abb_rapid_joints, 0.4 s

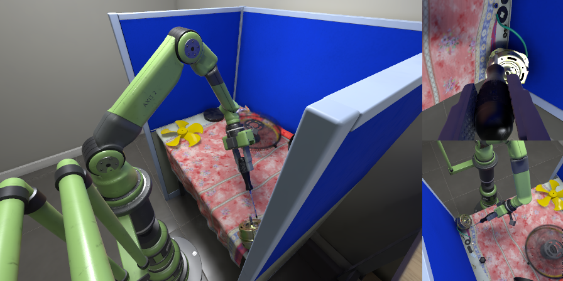R joints -3 45 104 -71 69 -168, 377 -140 154, -15 -68 -71, 27 -72 64, 31. Camera 47 -410 646, 42 63 -65, 83 -56 0
MoveAbsJ [-2.9,45.5,104.5,-71.3,68.6,-168.2], vmax, fine, tool0;
g_MoveTo 31.1;

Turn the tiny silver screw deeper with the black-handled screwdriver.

MoveAbsJ [-1.7,46.2,105.0,-72.4,67.1,-166.8], vmax, fine, tool0;
g_MoveTo 0.0;
